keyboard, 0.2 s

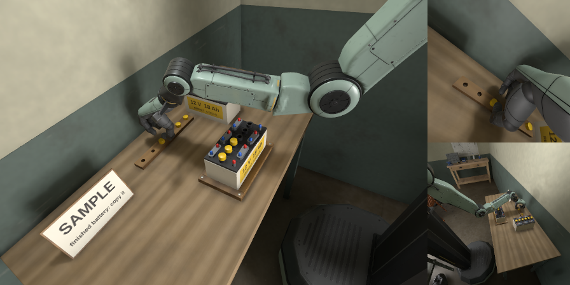R -221 503 558, 0 100 1, -86 0 52, 12, tips 22 34 128, 23 79 131, 8 52 89, -13 49 80. Base. Camera 539, -6 70 71, 100 9 0

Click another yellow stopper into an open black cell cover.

> f11 s1
